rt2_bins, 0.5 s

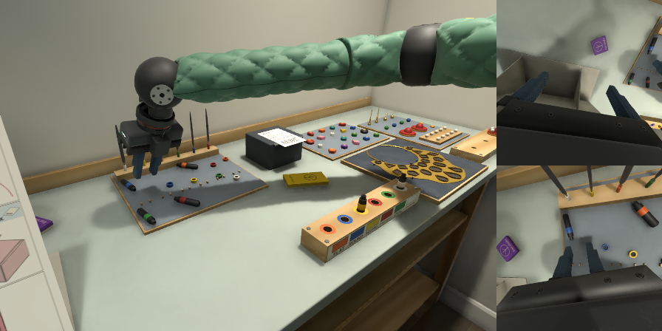R 875 43 64, 36 17 -92, 15 -98 -12, 26. L 818 334 236, 0 0 -100, 0 -100 0, 110. Base. Camera 297 182 349, 73 -52 -45, -58 -81 -1

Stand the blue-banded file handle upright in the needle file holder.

0 153 150 121 113 83 136 194 128 128 128 128 128 128 0 128 128 128
